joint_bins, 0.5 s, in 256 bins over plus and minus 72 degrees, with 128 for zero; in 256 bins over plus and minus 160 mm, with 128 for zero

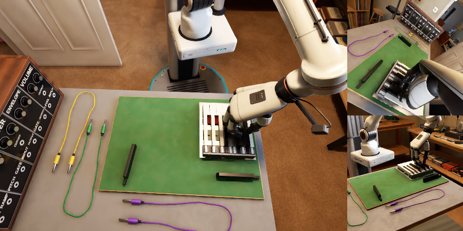R joints -9 33 76 -58 102 90, 670 1 944, 4 12 -99, -28 -95 -13, 11, tips 21 48 177, 33 78 176, 9 81 176, -14 57 91, -30 56 83. Torso joints 455. Camera 894 -259 1545, -47 7 -88, 20 98 -3

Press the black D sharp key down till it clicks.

130 126 126 126 132 123 43 128 128 128 129 135 130 127 132 129 128 128 128 128 128 128 128
